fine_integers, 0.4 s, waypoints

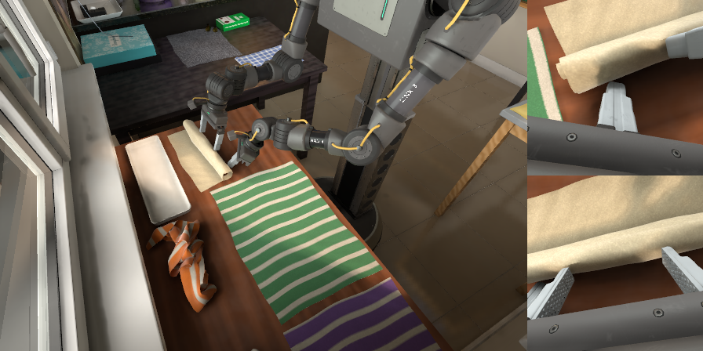R 546 -218 864, 34 2 -94, 5 -100 0, 110. L 521 -92 825, 53 -31 -79, -50 -86 1, 0. Camera 783 602 1606, -32 -57 -76, -86 51 -1
54608,-21819,86439,-30850,-781,-5478,11000,52140,-9188,82482,27198,-7307,9291,0

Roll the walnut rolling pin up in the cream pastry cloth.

54158,-21774,85428,-30846,-745,-5459,11000,51814,-9208,82435,27194,-7348,9450,38
